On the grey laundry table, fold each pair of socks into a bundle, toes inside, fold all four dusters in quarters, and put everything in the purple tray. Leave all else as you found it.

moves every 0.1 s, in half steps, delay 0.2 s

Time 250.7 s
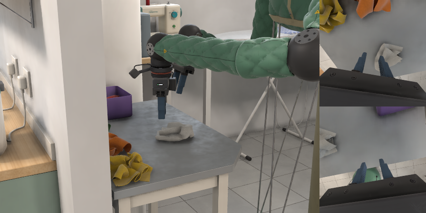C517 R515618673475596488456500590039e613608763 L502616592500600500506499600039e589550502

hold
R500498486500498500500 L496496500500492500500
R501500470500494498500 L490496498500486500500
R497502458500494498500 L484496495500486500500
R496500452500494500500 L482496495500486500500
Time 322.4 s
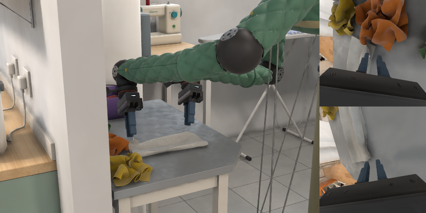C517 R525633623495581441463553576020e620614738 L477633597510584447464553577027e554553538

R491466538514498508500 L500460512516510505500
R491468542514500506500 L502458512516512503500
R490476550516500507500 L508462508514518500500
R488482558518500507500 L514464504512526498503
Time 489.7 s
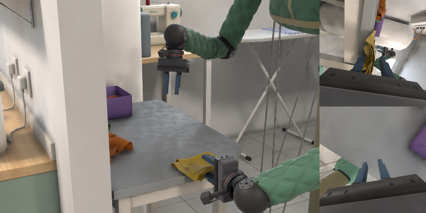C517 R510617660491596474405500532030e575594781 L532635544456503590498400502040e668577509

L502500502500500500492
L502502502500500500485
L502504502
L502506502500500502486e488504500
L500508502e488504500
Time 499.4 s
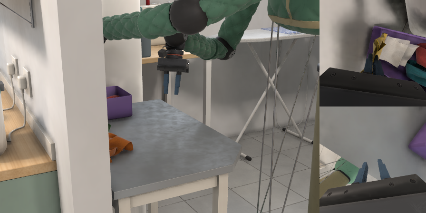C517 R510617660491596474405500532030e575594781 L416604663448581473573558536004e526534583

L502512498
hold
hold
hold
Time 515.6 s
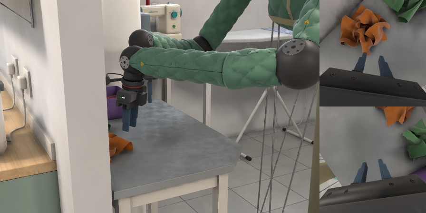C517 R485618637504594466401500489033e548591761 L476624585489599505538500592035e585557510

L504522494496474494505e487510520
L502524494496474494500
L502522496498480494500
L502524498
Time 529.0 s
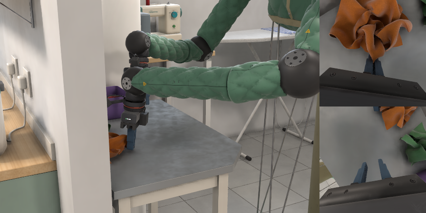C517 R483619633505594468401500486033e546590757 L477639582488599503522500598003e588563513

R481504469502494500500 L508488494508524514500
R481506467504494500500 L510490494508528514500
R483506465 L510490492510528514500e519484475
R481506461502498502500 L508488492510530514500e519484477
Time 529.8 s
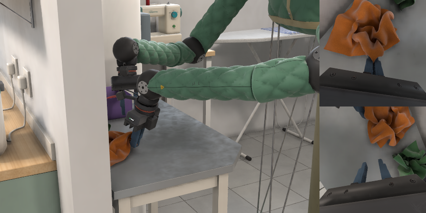C517 R474623616506596472402500480033e536589740 L480635578471593522558499581003e600557501

R484514455 L508492494512528514500
R483512459502498502500 L506492498510528512500
R487508468504498502500 L504494500506518508500
R491506476
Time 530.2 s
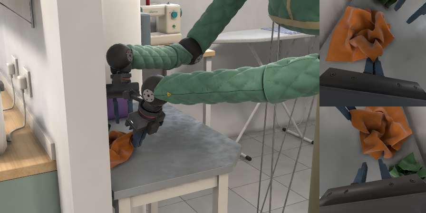C517 R470627606505597474402500479033e533588729 L482634577468588536575500567003e606555497

R496500488502500500500
hold
hold
hold
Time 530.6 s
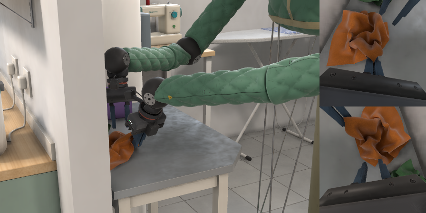C517 R468628601505597477402500478033e530587722 L482634577468586539578500562003e607554496

hold
hold
R500500502502486502500
R502504504504472504500
R502508506504466504500
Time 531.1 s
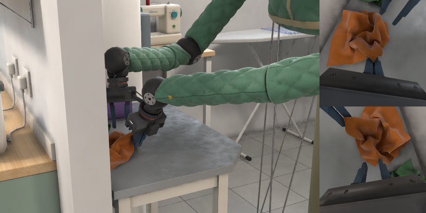C517 R468628601505597477402500478033e530587722 L482634577468586539578500562003e607554496

R502510508506466504500
R502508508506464504500
R504510508506466502500
R504510508504466502500
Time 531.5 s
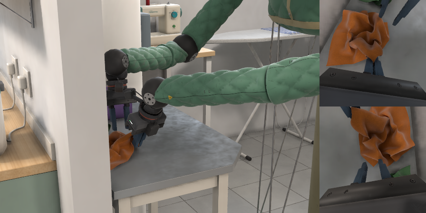C517 R468630602507598482410498457033e526583722 L482634577468586539578500563003e607554496

R504512506504466504500
R504512506506466504500
R504512506506466504500
R502512504506466504500
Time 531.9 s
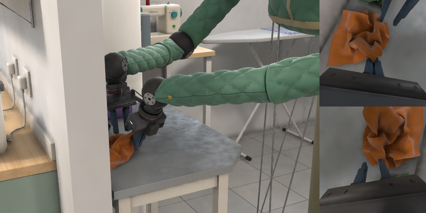C517 R469633603509599488424499435033e523580722 L482634577468586539578500563003e607554496

R502514504504468502500
R500512502502480502500
R502514502
R502514500
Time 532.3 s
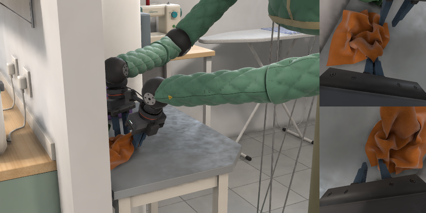C517 R469637604509599494442500418033e520577721 L482634577468586539578500563003e607554496

R502510500
R500504500500500500500
hold
hold
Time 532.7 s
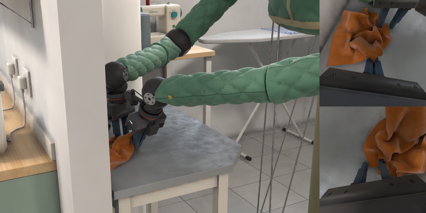C517 R469640603508600494445500417033e520577720 L482633577468586539578500562003e607554496

hold
hold
R502502504500500500494
hold
R502502502
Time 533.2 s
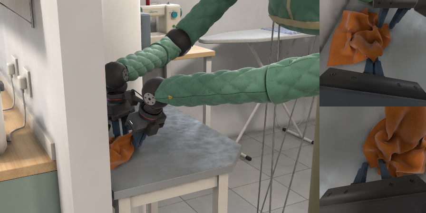C517 R469640603508600494445500417033e520577720 L482634577468586539578500562003e607554496

hold
R502502502500500498493
hold
hold
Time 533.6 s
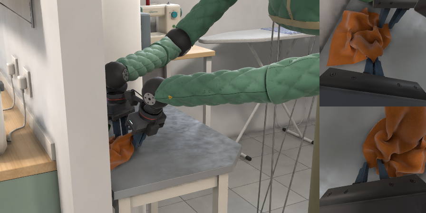C517 R469640603508600494445500416020e520577720 L482634577468586539578500562003e607554496

R502502502500500500494
hold
hold
R502502502500502500495
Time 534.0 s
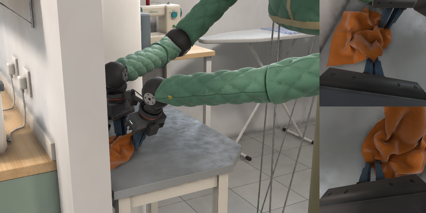C517 R468640603508599494445500416014e520577720 L482634577468586539578500562003e607554496

hold
hold
R502502504500500500495
hold
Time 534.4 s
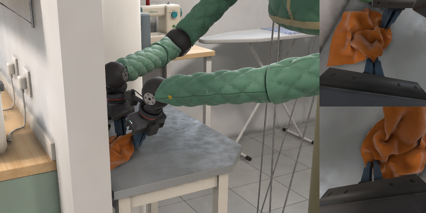C517 R468640603508600494445499417007e520577720 L482634577468586539578500562003e607554496

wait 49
R502502502
hold
hold
R502494504500500498507
R502486504500500498509
R502480502
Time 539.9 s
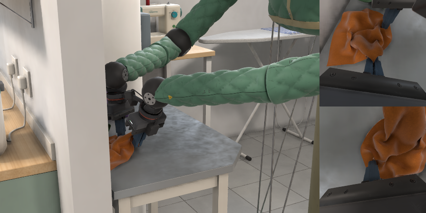C517 R468640603508600494445500417000e520577720 L482634577468586539578500562003e607554496

R504476502500500500516
R504474506502500502500
R506474508502500502508
R508476510502500502500
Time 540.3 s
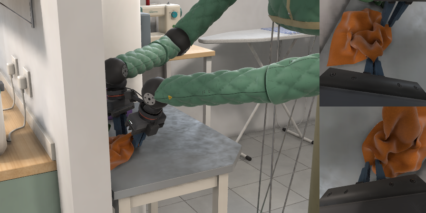C517 R469636603508599495445500417016e519576720 L482634577468586539578500563003e607554496

R508476514502500502508
R508480514502500502500
R506484512500500502500
R504490508500500502500
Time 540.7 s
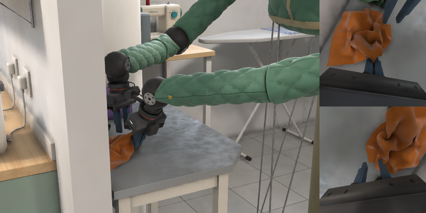C517 R470631605507600496445500416032e518575723 L482634577468586539578500562003e607554496

hold
hold
hold
R508504504500502502500
R514512506500504504500
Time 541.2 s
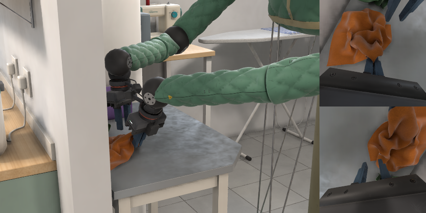C517 R470630606506600496445500417032e518575724 L482634577468586539578500562003e607554496

R520518509500504504500
R520518509498504504497
R516520507498506504497
R512520504500504504500
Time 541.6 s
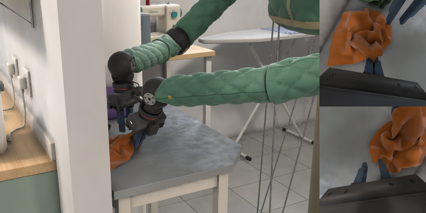C517 R472633607503600496443499418032e520577726 L482634577468586539578500562003e607554496

R506520502500502504500
R500518498500502502497
R496510496
R496502494
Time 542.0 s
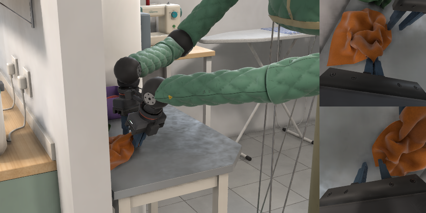C517 R475638607500600496441497419032e522579727 L482634577468586539578500562003e607554496

R494496494
R494496492
R496496494
R498498496
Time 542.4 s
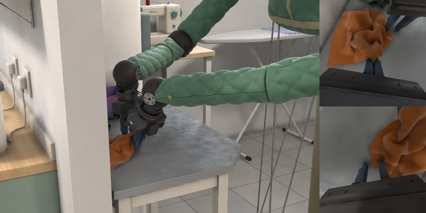C517 R474639606500600496440497420029e522579725 L482634577468586539578500563003e607554496

R498500500
R500502502
R502504504
R502504502
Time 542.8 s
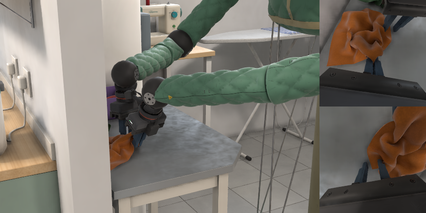C517 R473639604500600496440497420029e522579724 L482634577468586539578500562003e607554496

R500502502
hold
hold
R500500502498500500496
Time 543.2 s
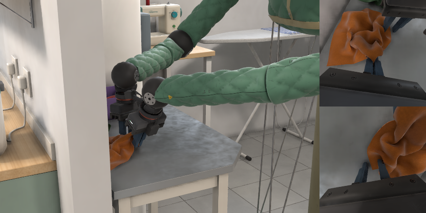C517 R473640604500600496440497420029e522579724 L482633577468586539578500562003e607554496

R500500500498500500492
R498500500
R498500498500500502488
R498500498
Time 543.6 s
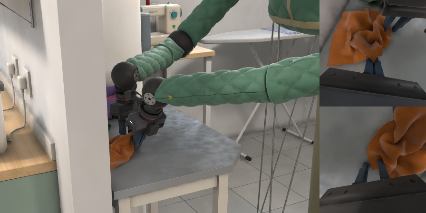C517 R473640604500600495440496420028e522579724 L482634577468586539578500562003e607554496

R498500498498500502492
R498500498498500500492
R500500498498500500497
R498500498
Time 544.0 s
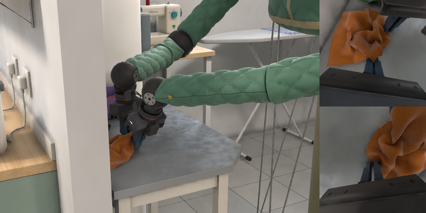C517 R472640603499600494440495420009e522579723 L482634577468586539578500562003e607554496

R498500498498498502500
R498502498
R500500498
hold
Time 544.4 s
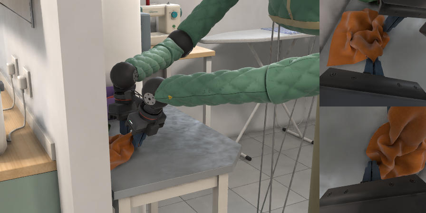C517 R471640602499600493441494420001e522579723 L482634577468586539578500562003e607554496

hold
hold
R502500502510500492500
R502500502523500483500
R504500504518500487500
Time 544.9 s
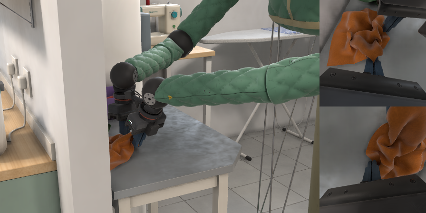C517 R471640602499600493441494420001e522579722 L482634577468586539578500562003e607554496

R508500508
R511502516
R513502518
R515502519
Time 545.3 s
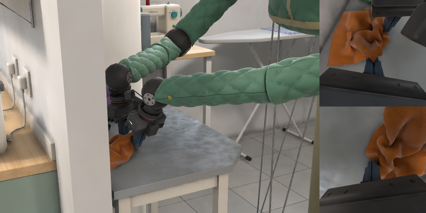C517 R471640603506600504441507420001e519577717 L482634576468586539578500562003e607554496

R515502519
R512502514
R508500510500500498506
R506496508
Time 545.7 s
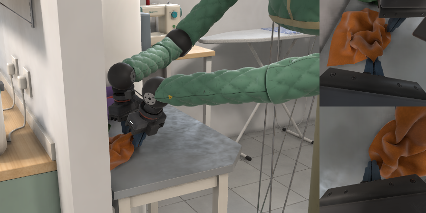C517 R474640606506600504441507420001e520578720 L482633577468586539578500562003e607554496

R504490504500500500510
R500490500498500502500
R498492498496500502509
R498496496494500504500
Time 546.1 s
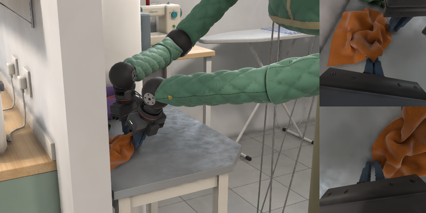C517 R474640607506600504441507420014e521578722 L482634577468586539578500563003e607554496

R496496494494500504509
R496496496496500504500
R498496498496500504500
R500500500
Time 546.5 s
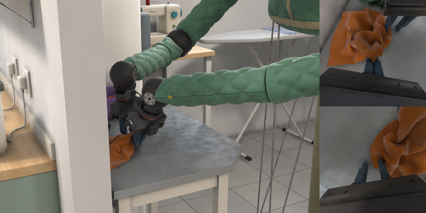C517 R474639606504600500441503419032e521578722 L482633577468586539578500563003e607554496

R500504502
R500506502
R502504502
hold
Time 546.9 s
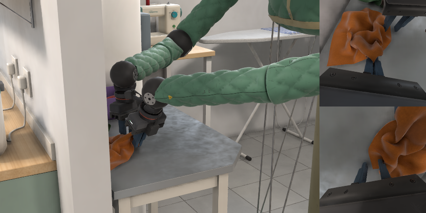C517 R473640605503600499441501419032e521578723 L482634577468586539578500563003e607554496

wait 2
R502500502
R504500504
R506500508
R510500512
R510500514
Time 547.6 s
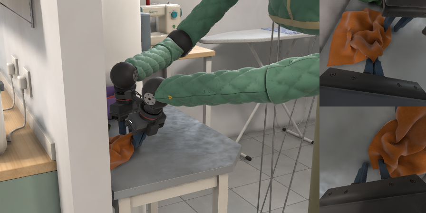C517 R473640605502600499441500419031e521579723 L482634577468586539578500562003e607554496

R510500512
R508500510
R506498508
R504492506
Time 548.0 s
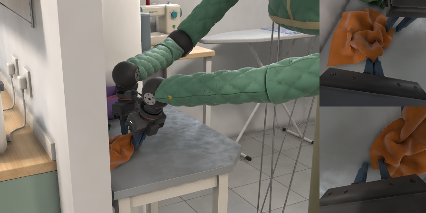C517 R475640607502600498441500419032e522579725 L482634577468586539578500563003e607554496

R502490502500500500503
R500492498
R498496496500500500503
R494498494
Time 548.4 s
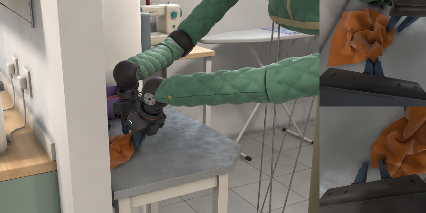C517 R475640608502600499441500419032e522579726 L482634577468586539578500562003e607554496

R494496492
R496496494
R498498498
R500502502
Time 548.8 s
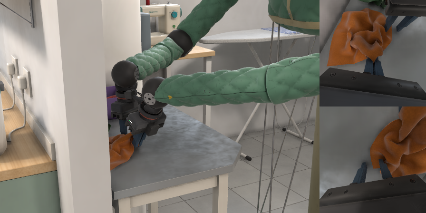C517 R474639606502600499441500419036e521579724 L482634577468586539578500563003e607554496

R500502502
R500504502
R502502502
hold
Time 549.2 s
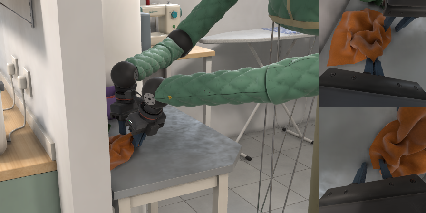C517 R474640605502600499441500419036e521579723 L482634577468586539578500562003e607554496

hold
R504496504500494500500
R504490506500486500500
R504484506500484500500
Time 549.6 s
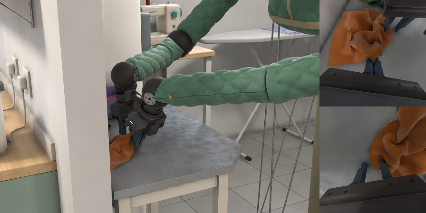C517 R473640605502600498441500419036e521579723 L482634577468586539578500562003e607554496

R504480504500482500500
R504480502500474500500
R502482502500468500500
R500484502500464500500
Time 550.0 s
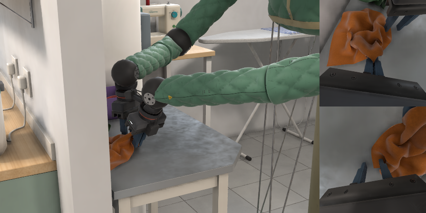C517 R474638606502600499450500413036e520577725 L482634577468586539578500563003e607554496

R500484502500462502500
R500486502500464502500
R500490502500464500500
R500496502500464500500
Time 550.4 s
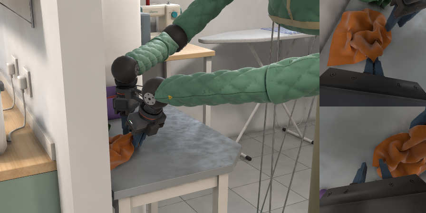C517 R474635606502600500471500404036e516573726 L482634577468586539578500563003e607554496

R498498500500466502500
R498504500500468502500
R498506500500468500500
R498508500500468500500
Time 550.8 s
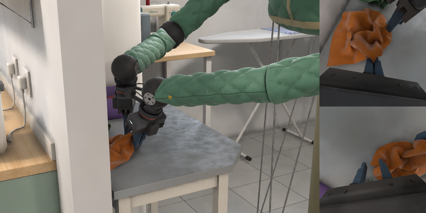C517 R474634606501600500501500400036e513569726 L482634577468586539578500563003e607554496

R498508500500468502500
R500508502500468502500
R502508502498470502500
R500508502498482500500
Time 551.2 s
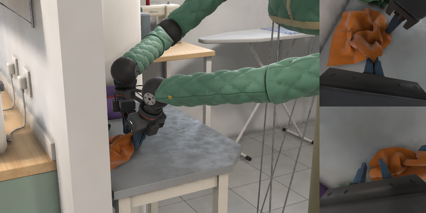C517 R473637605500600501525501403036e511567725 L482634577468586539578500563003e607554496

R500510502500494500500
R500510500
R502506500
R502502502
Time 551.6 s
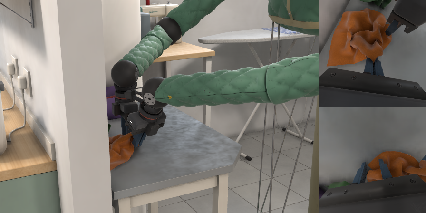C517 R472639605500600500538501408036e510566725 L482634577468586539578500562003e607554496

hold
hold
R502500502500500500493
hold
hold
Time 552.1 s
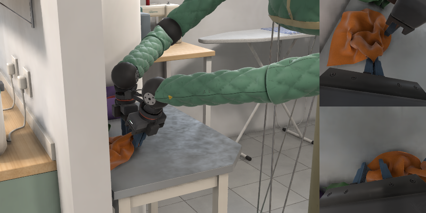C517 R472640605500600500538500408036e510566725 L482634577468586539578500562003e607554496

hold
R502500502500500500494
hold
hold
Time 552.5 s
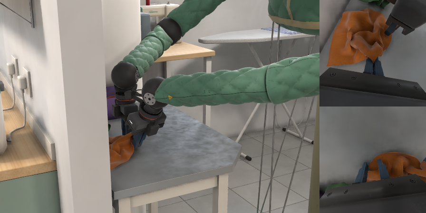C517 R472640605500600500539500408023e510566725 L482634577468586539578500562003e607554496

R502500502500500500494
hold
R502500502500500500493
hold
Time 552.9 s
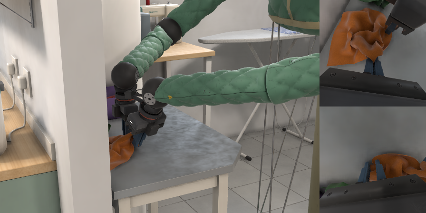C517 R473640605500600500539500408017e510566725 L482634577468586539578500562003e607554496

R504500502500502500497
R504500500
hold
hold
